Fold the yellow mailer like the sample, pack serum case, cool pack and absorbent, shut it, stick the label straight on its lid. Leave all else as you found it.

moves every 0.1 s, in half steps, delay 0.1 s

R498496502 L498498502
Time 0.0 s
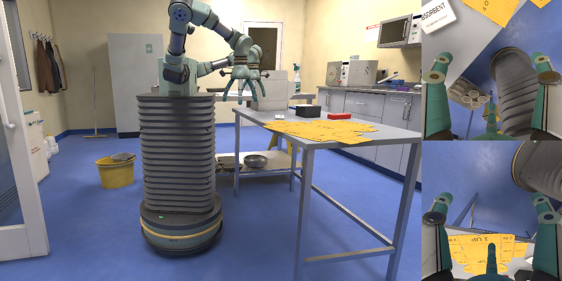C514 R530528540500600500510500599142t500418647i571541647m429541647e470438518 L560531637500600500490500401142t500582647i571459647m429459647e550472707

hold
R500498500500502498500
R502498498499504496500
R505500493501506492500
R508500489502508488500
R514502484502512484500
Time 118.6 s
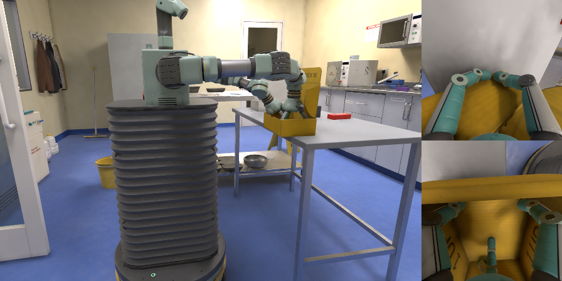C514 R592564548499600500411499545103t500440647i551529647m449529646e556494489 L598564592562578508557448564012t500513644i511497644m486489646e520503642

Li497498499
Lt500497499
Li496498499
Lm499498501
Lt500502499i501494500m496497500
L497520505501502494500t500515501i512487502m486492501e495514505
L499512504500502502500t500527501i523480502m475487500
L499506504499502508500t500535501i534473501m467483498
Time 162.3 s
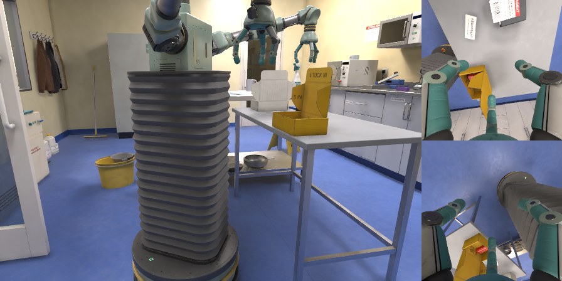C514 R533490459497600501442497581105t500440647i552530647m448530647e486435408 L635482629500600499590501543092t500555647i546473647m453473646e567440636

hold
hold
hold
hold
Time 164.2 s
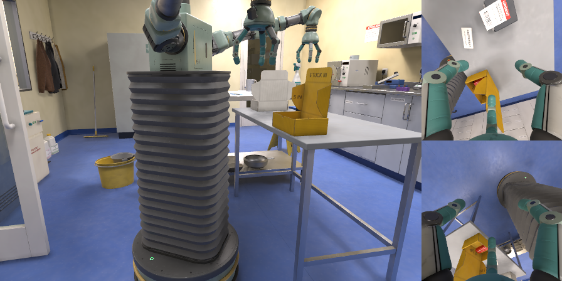C514 R533490460497600502442497581105t500440647i552530647m448530647e486435409 L638481634500600501596500528092t500555647i546473647m453473646e569440632

B494530500
B494538500
B493544500
B492549500
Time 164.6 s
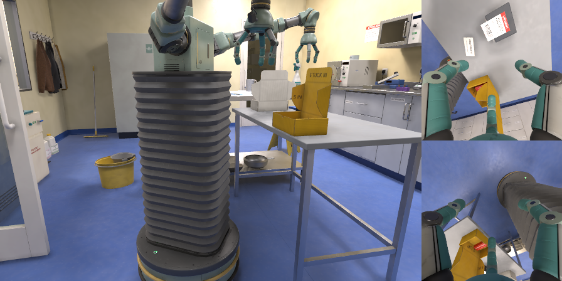C514 R536490473497600502442497581105t500440647i552530647m448530647e488435420 L640482648500600500596500528092t500555647i546473647m453473646e571440644

B491554500
B490559500
B489563500
B488566500
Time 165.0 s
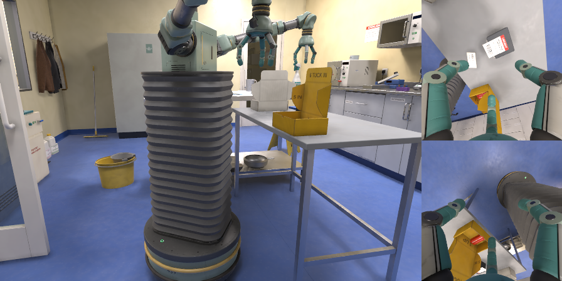C514 R540490495497600502442497581105t500440647i552530647m448530647e492435441 L645482669500600500596500528092t500555647i546473647m453473646e576440665

B488568500
B488570500
B488571500
B488572500
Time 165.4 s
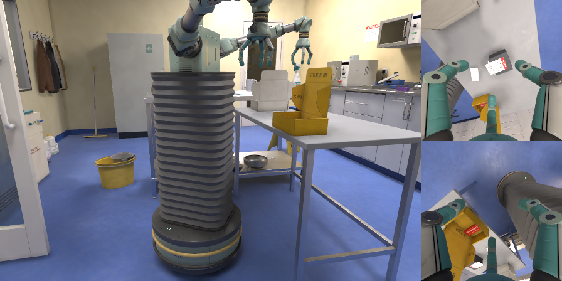C514 R545490523497600501442497581105t500440647i552530647m448530647e497435468 L650482698500600500596500528092t500555647i546473647m453473646e580440692

B488572500
B488571500
B488568500
B488565501
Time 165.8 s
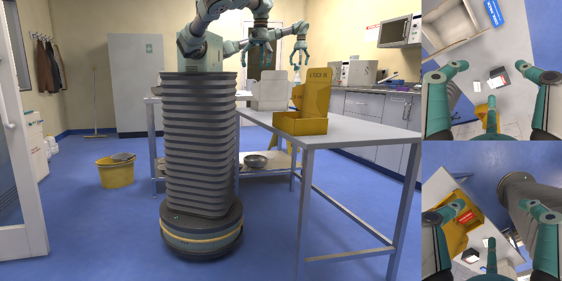C514 R551490552497600501442497581105t500440647i552530647m448530647e502435497 L656482726499600500596501528092t500555647i546473647m453473646e586440720

B489562501
B490558500
B491554499
B492548500
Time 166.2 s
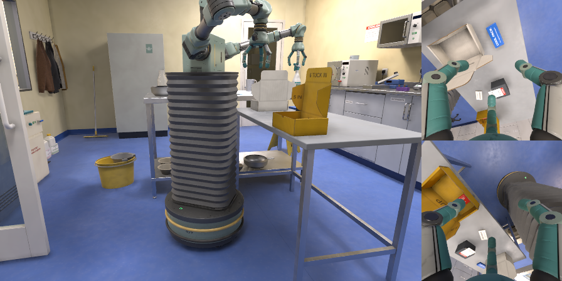C514 R555490576497600501442497581105t500440647i552530647m448530647e507435522 L660482751500600500596500528092t500555647i546473647m453473646e591439746

B493543500
B494536500
B494530500
B496522500
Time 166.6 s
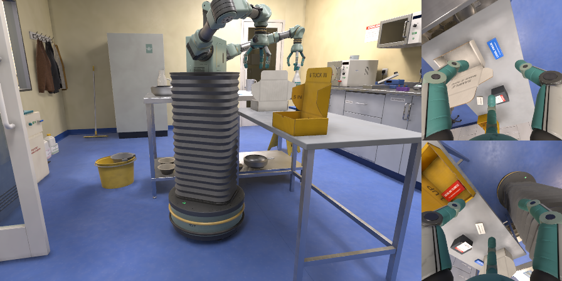C514 R559490593496600501442497581105t500440647i552530647m448530647e510435540 L663482767499600500596501528092t500555647i546473647m453473646e594439763

B497515500
B499508500
hold
hold
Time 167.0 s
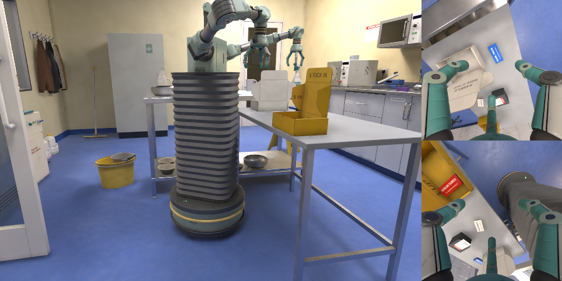C514 R559490598497600501442497581105t500440647i552530647m448530647e511435547 L664482773500600500596500528092t500555647i546473647m453473646e595439770

hold
hold
hold
hold
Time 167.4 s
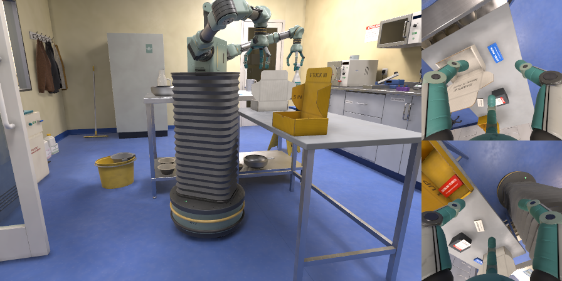C514 R559490597497600501442497581105t500440647i552530647m448530647e512435547 L664482772500600500596500528092t500555647i546473647m453473646e595440770

hold
hold
hold
L492538497500502500500
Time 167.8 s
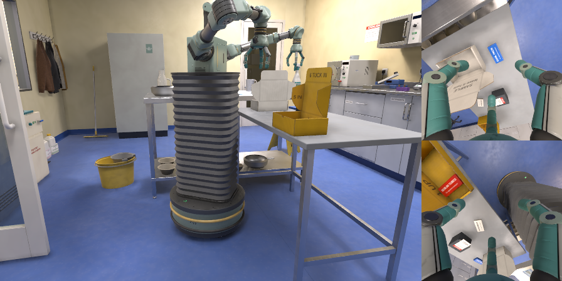C514 R560490598497600501442497581105t500440647i552530647m448530647e512435547 L664482773499600500596500528092t500555647i546473647m453473646e595440770

L490582499
L488622502500504500500
L488636502500504498500
L488638500500506498500
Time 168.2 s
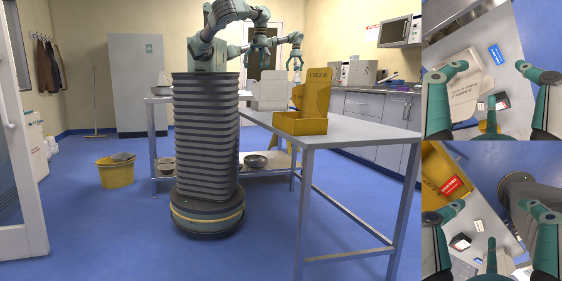C514 R559490598497600501442497581105t500440647i552530647m448530647e512435547 L663494773499600501596501527092t500555647i546473647m453473646e594445775

L488638498
L490634497
L490630497
L492628497
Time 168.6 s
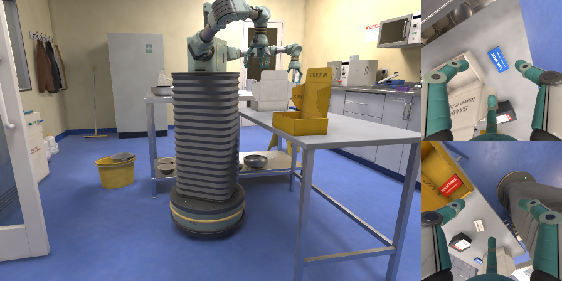C514 R559490598497600501442497581105t500440647i552530647m448530647e512435547 L662515773500600501597500524092t500555647i546473647m453473646e592457782

L493628497
L493628497
L493620495
L493588497
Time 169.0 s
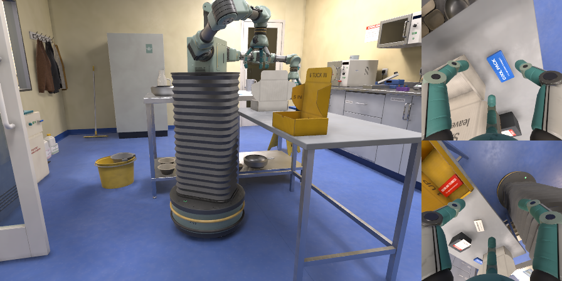C514 R559490598497600501442497581105t500440647i552530647m448530647e512435547 L662536772500600500597500524092t500555647i546473647m453473646e592467783

hold
hold
hold
hold
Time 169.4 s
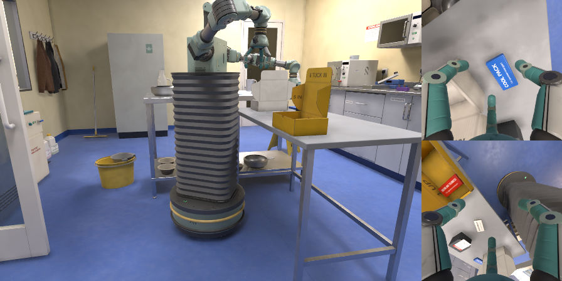C514 R560490598497600501442497581105t500440647i552530647m448530647e512435547 L661545772500600500597500525092t500555647i546473647m453473646e592472782

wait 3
L498496498
hold
hold
L501524492t500504500i504498500m496498500
L502550484t500505500i506497500m495497500
L502572473
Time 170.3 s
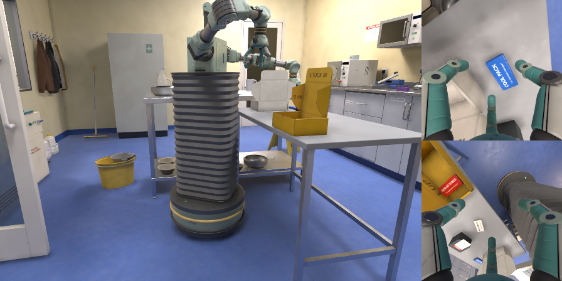C514 R559490598497600501442497581105t500440647i552530647m448530647e512435547 L661545772500600500597500525094t500555647i547472647m453473646e592473782

L503572465
L502564461
L504556459
L502550461
